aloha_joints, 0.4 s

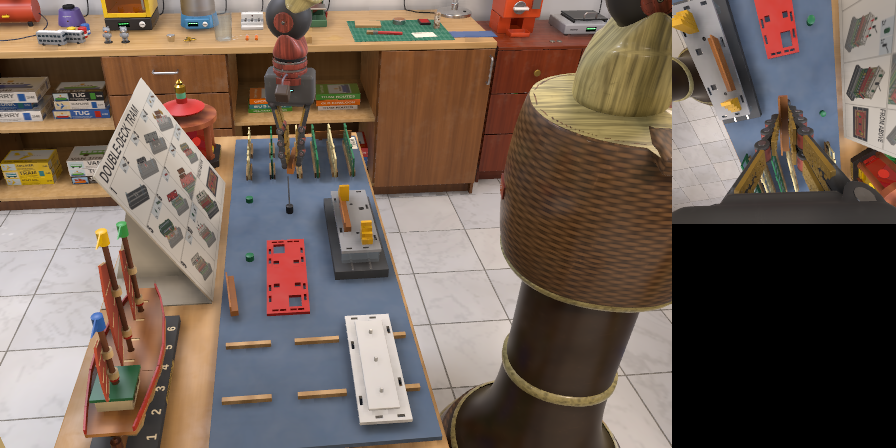R joints 0 28 37 81 0 32 84, 626 -2 147, 1 0 -100, 99 10 1, 13. Torso joints 418. Base. Camera 362 1057 711, 13 -82 -56, -99 -17 1
[0.005, 0.494, 0.648, 1.422, 0.005, 0.566, 1.461, 0.10, 0.418, 0.000, 0.000, 0.000]

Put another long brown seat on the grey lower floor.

[-0.098, 0.288, 0.758, 1.680, 0.022, 0.414, 1.434, 0.00, 0.418, 0.000, 0.000, 0.000]
